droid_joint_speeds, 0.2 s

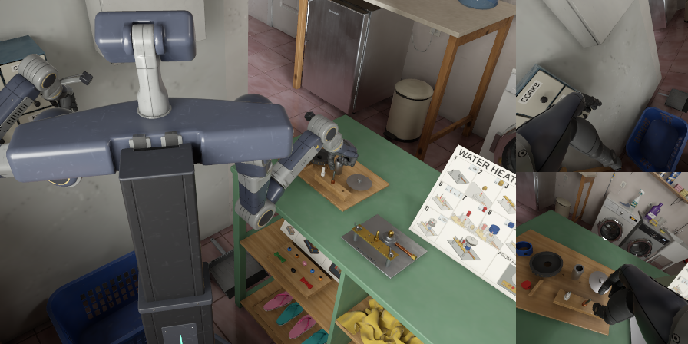R joints 27 18 30 107 -11 -85 12, 343 -542 119, 12 5 -99, 32 -95 -1, 8, tips 15 31 124, 15 64 125, 6 43 74, -10 40 66, -21 39 59. L joints 72 83 -55 125 76 -98 45, 402 260 338, 0 0 -100, -100 0 0, 96, tips 15 12 123, 21 -106 124, 4 -106 125, -13 -107 122, -28 -102 104. Torso joints 656. Base. Camera -824 -51 1102, 76 -15 -64, -17 -98 2

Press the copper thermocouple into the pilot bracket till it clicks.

[-0.06, 0.01, -0.04, -0.07, -0.06, 0.06, 0.10, 0.92, 0.000, 0.000, 0.000, 0.000, 0.000, 0.000, 0.000, 0.000, 0.000, 0.000, 0.000, 0.000, 0.000, 0.000, 0.000, 0.00, 0.00, 0.00, 0.00, 0.00, 0.00, 0.00, 0.00, 0.000, 0.000, 0.000, 0.000, 0.000, 0.000, 0.000, 0.000, 0.000, 0.000, 0.000, 0.000, 0.000, 0.000, 0.000, 0.000, 0.000, 0.000, 0.00]
